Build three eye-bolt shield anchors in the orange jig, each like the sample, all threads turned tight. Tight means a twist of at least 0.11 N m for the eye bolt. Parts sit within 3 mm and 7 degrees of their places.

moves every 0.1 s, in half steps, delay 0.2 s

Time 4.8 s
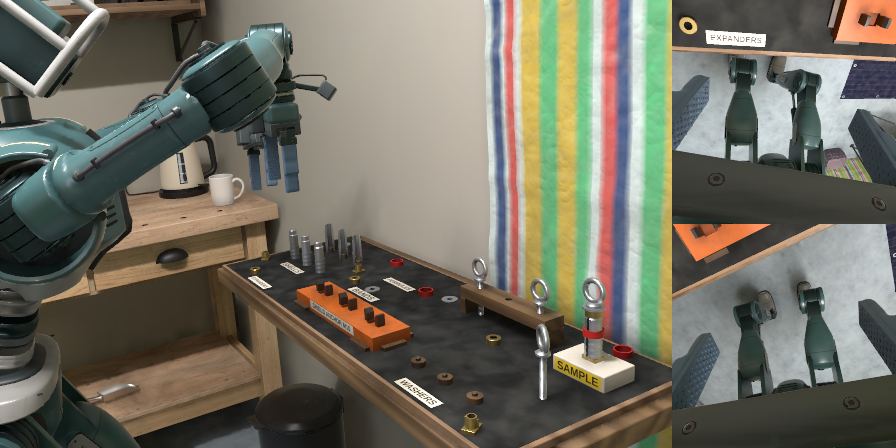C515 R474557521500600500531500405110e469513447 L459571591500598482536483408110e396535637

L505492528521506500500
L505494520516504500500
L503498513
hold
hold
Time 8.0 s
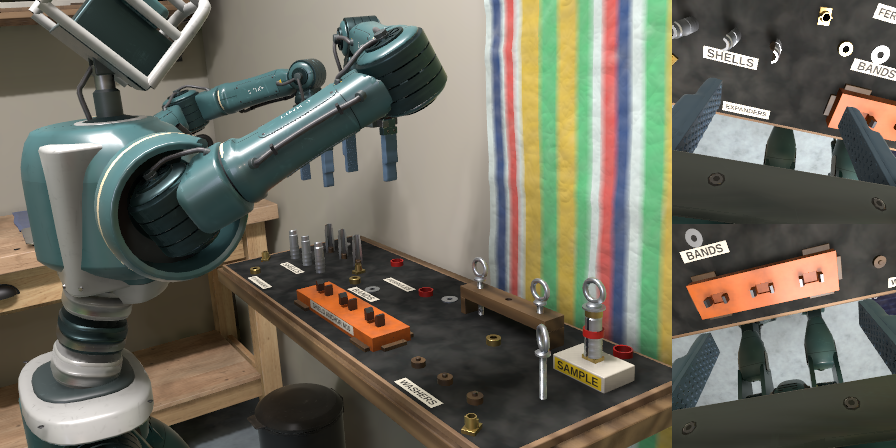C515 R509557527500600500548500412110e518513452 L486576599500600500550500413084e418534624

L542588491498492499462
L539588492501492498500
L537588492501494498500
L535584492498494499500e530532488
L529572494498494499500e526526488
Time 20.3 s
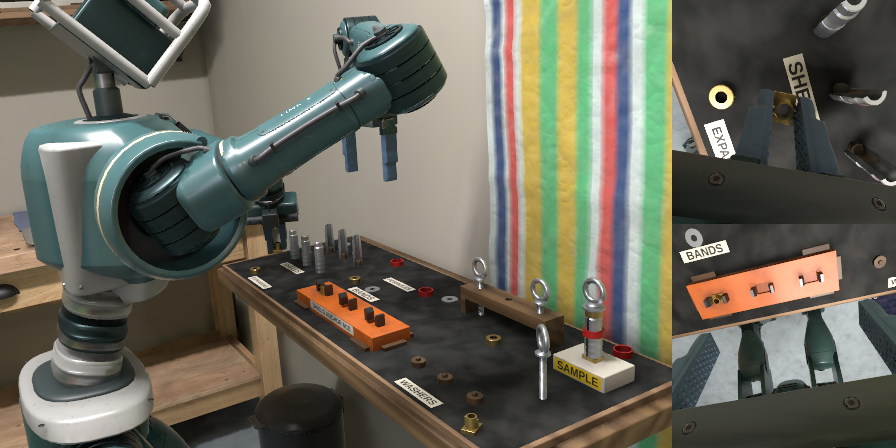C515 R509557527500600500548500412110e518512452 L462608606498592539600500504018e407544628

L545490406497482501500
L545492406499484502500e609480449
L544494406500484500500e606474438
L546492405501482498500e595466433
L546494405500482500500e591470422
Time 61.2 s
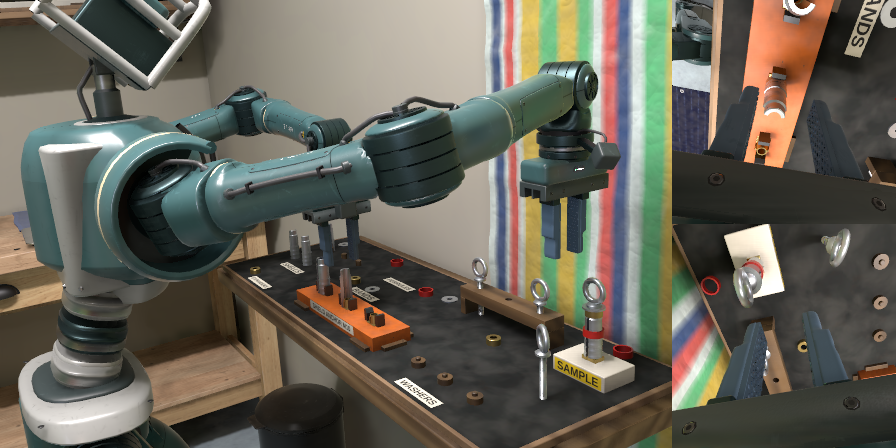C515 R570577469500600500412500452030e517532416 L494595542501600500588499547040e449532605

L473498605
L474500603501502503500
L473504602e423504545
L474506603
L474506603500500500500
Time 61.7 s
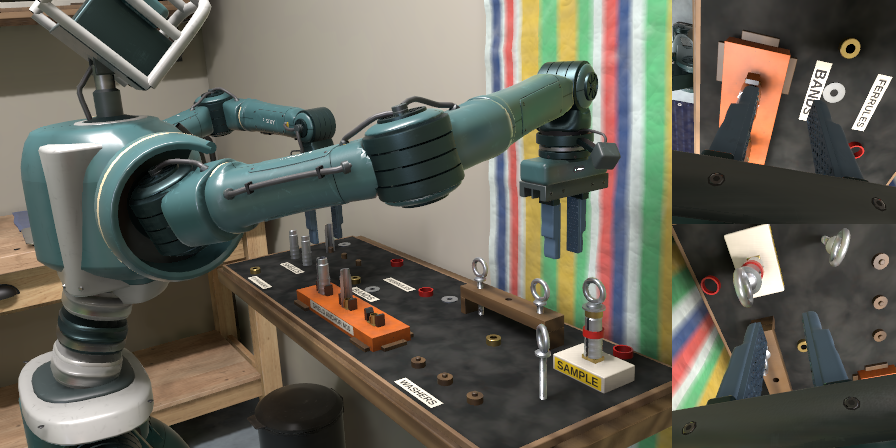C515 R570577469500600500412500452030e517532416 L487594570500600500589500546040e428534620

L474508603
L474512603
L475514601
L478516591500502500500
L480518577
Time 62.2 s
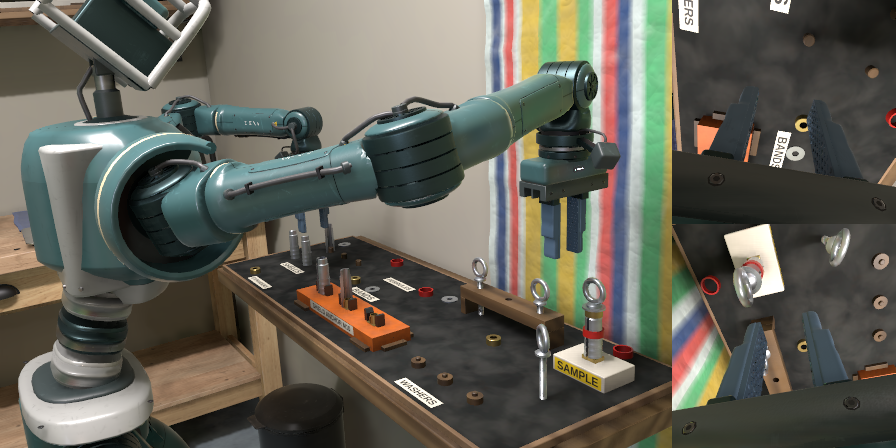C515 R570577469500600500412500452030e517532416 L479596598500600500589500546040e409539627

L485520557e471502504
Re498494499 L491518536e486500502
L496512518
L499508506
hold
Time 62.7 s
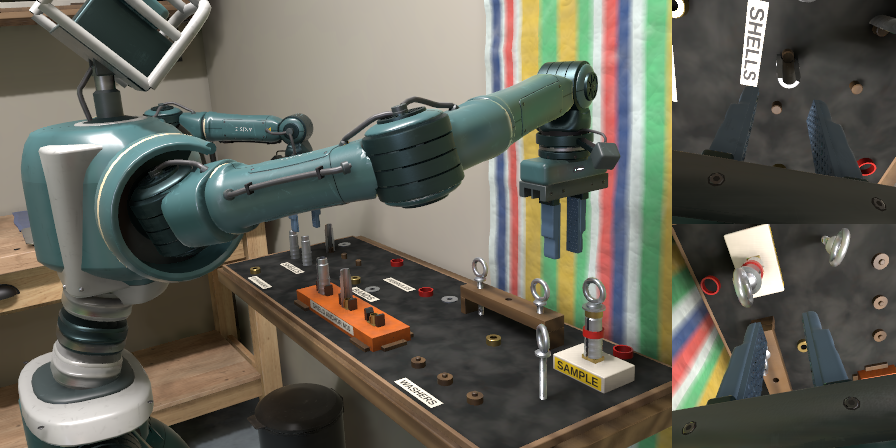C515 R570577469500600500412500452030e516531416 L475601614500600499589501545040e402541628

hold
hold
L501508498500496500500
L501518498500492500500
L501528498
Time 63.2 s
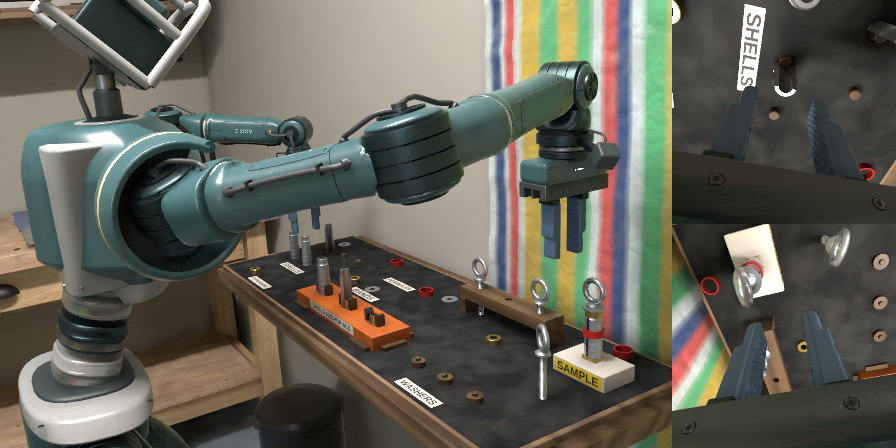C515 R570577469500600500412500452030e516531416 L475602614500600500589500546040e402541628

L500530500
L500526500
L500522500
L500516500
L500508500
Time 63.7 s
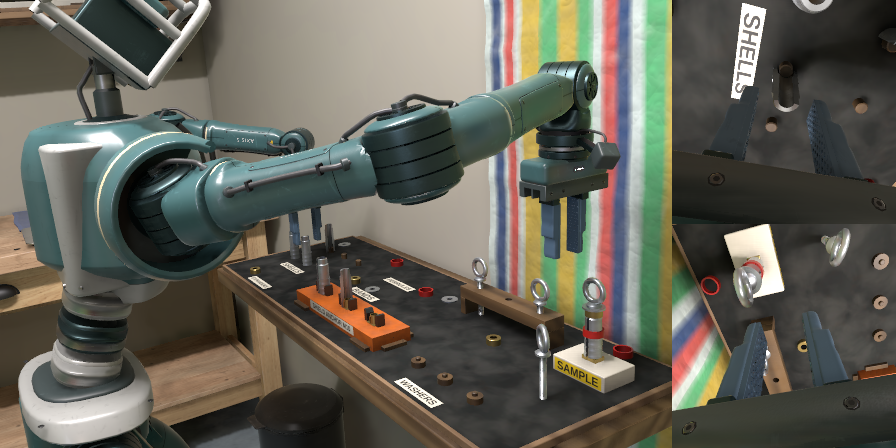C515 R570577469500600500412500452030e516531416 L475609614500600500587500548040e403543629

hold
hold
L500500500500500500478
hold
hold
hold
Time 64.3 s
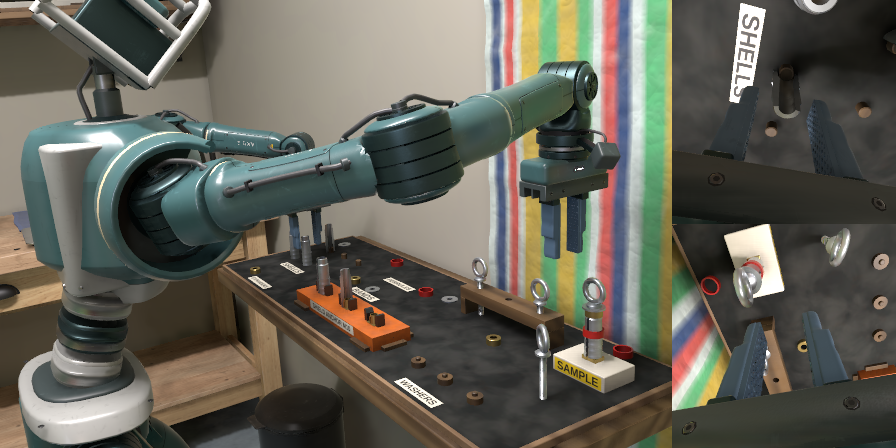C515 R570577469500600500412500452030e516531416 L475610614500600500587500548033e403544629

hold
hold
L500498500
L500484500
L500468496
L506452474
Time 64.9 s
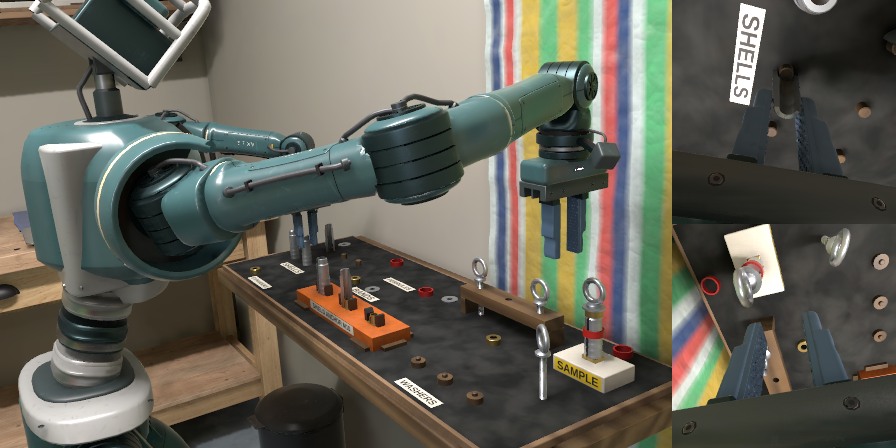C515 R570577469500600500412500452030e516531416 L475609614500600500587501549021e403543629

L514444449
L522444424502502501500
L525450408e554468486
L526456401
L527460400
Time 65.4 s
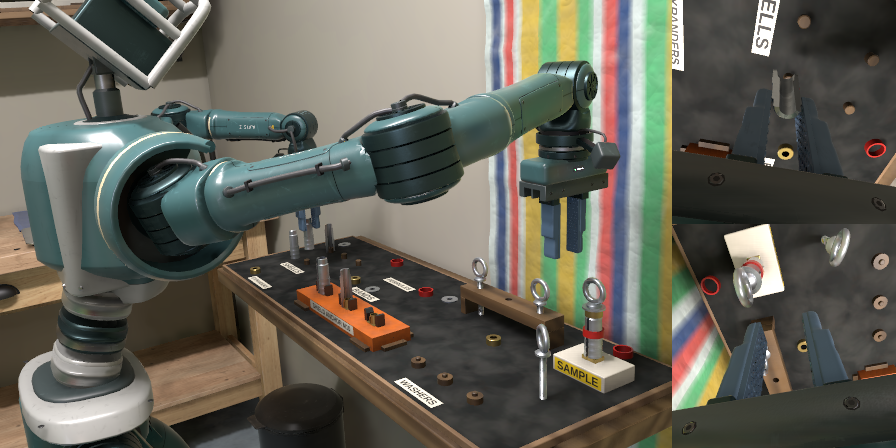C515 R570577469500600500412500452030e516531416 L480596599500600500588500548021e411537627

L526466397498502499500
L527470395
L529472394
L529476394e577470451
L529480394500502500500
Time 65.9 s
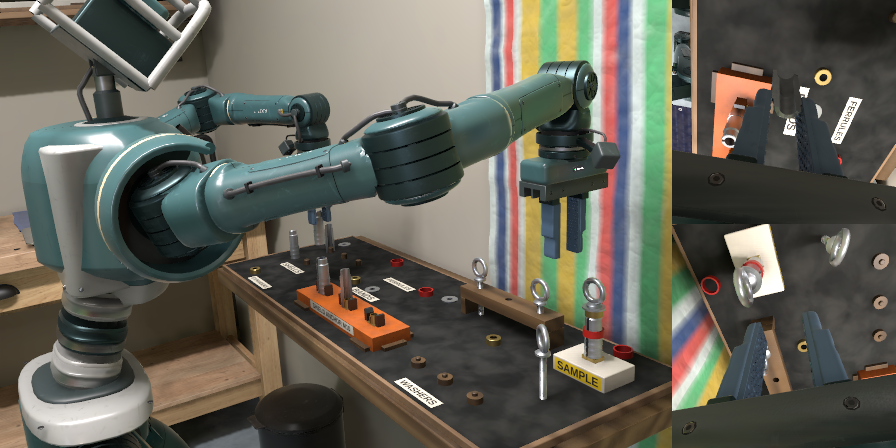C515 R570577469500600500412500452030e516531416 L487586571500600500588500547021e430531619

L527482393
L527488393
L529494394
L527512400
L523532411498502499500
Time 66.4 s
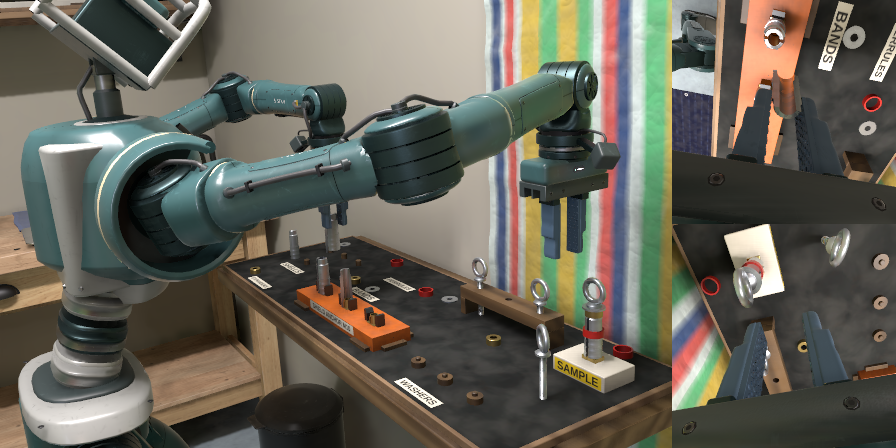C515 R570577469500600500412500452030e516531416 L495582542500600500589500546021e450526601

L515554447
L507566481
L501556498e507522499
L499538502e502510501
L499518502
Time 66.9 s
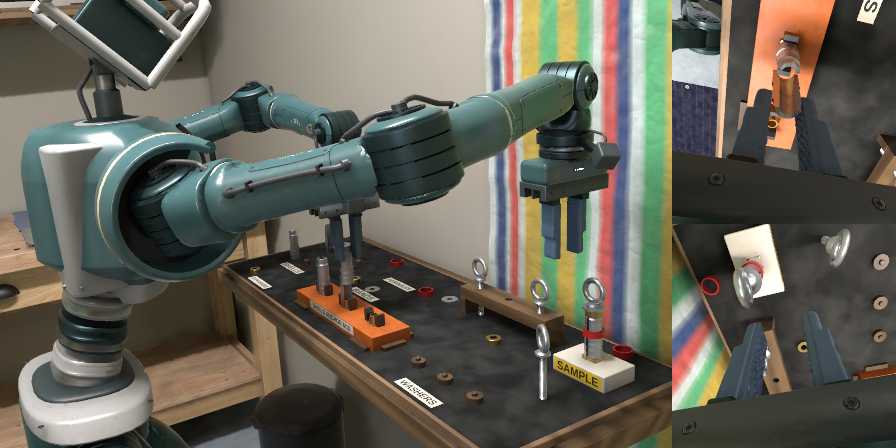C515 R570577469500600500412500452030e516531416 L499595530500600500589500546021e459531592

hold
hold
hold
L499500502
L497502505501498498500
L497506505
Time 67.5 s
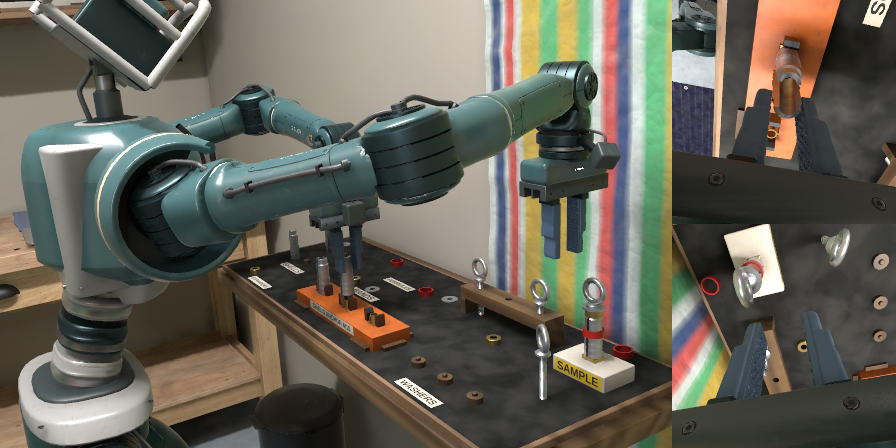C515 R570577469500600500412500452030e516531416 L498598530500600500589500546021e458532592

L498508504
L500510500
L500512500
L500512500
L500512500
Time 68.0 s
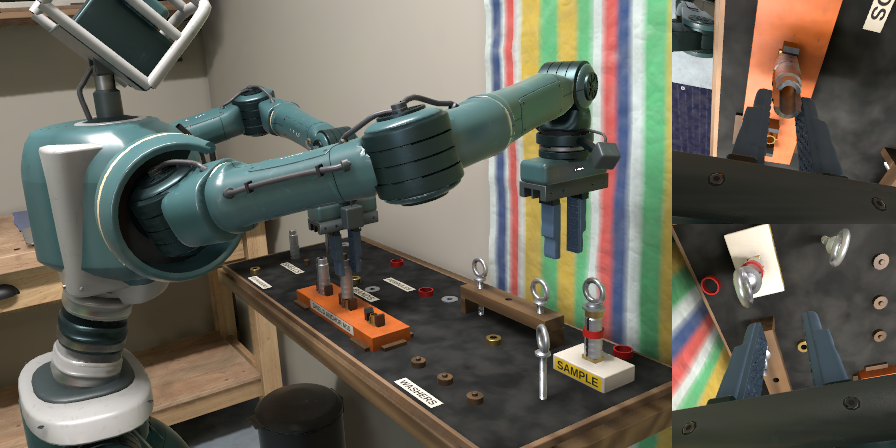C515 R570577469500600500412500452030e516531416 L498600531501600500589499546021e458533593

L500512500
L500512500
L500512500
L500510500
L500506500
